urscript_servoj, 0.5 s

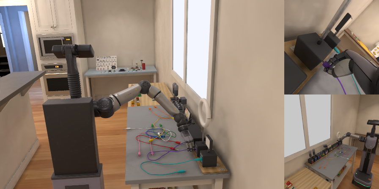R joints 128 53 -72 85 -7 -29 108, -2 -665 854, -2 -18 -98, -99 -10 4, 8, tips 14 30 105, 18 51 106, 4 49 105, -10 44 102. Torso joints 749. Base. Camera -1206 -336 1582, 96 -3 -29, -5 -100 -4
servoj([2.2346, 0.9266, -1.2626, 1.4780, -0.1288, -0.5132, 1.8888])
rq_move(230)
set_thumb([0.014, 0.030, 0.105])
set_index([0.018, 0.051, 0.106])
set_middle([0.004, 0.049, 0.105])
set_ring([-0.010, 0.044, 0.102])
set_torso([0.749])
set_base([0.000, 0.000, 0.0000])

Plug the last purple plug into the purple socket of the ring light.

servoj([2.2193, 0.9694, -1.2439, 1.3792, -0.1292, -0.5723, 1.8813])
rq_move(255)
set_thumb([0.016, 0.059, 0.090])
set_index([0.017, 0.032, 0.098])
set_middle([0.004, 0.040, 0.101])
set_ring([-0.010, 0.041, 0.101])
set_base([0.000, 0.000, 0.0001])
